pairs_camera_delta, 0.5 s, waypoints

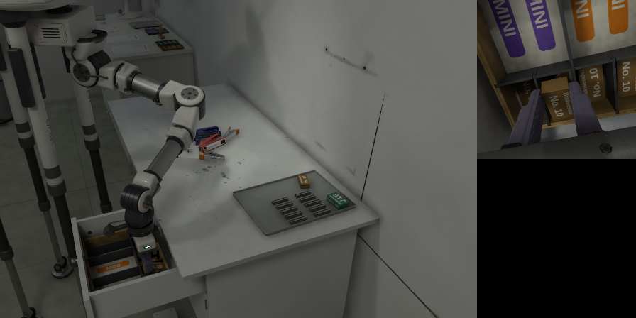R -258 295 1246, 2 86 51, -40 -46 80, 29. Base. Camera 942, 0 -86 -50

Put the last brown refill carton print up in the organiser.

position x=+0 y=+7 z=+4 rotation rx=-0.1 ry=+0.0 rz=+0.0 grip=+15 | base forward=+0 left=+0 turn_left=+0.0
